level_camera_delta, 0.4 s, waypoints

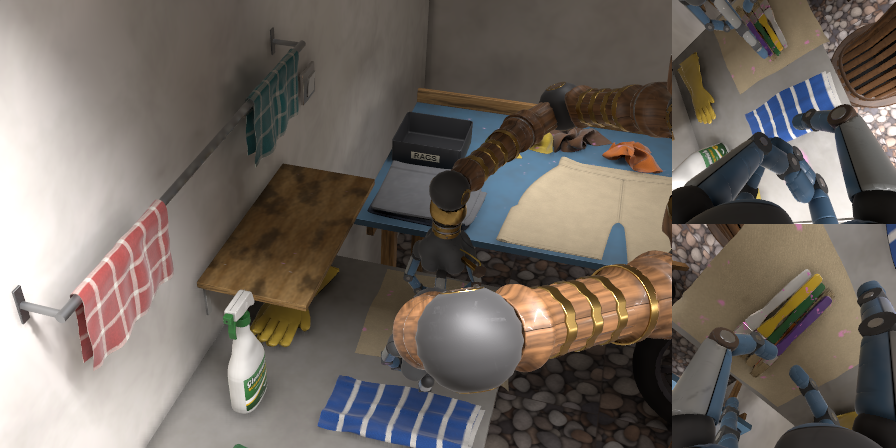R 216 1221 1395, -1 100 0, -98 -1 19, 31, tips 0 -26 165, 128 0 171, 0 25 167, -127 0 171. L 143 1107 1075, 1 88 47, 100 0 -2, 38, tips 0 30 175, -27 0 110, 0 -27 179, 12 0 139. Base. Camera 2206, -1 59 81, 100 1 0

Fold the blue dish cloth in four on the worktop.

R488483468492504501505t500500501i478500511m500504505r523500511 L486512491498505501501t500500500i501500504m500500500r505500489 B500500500
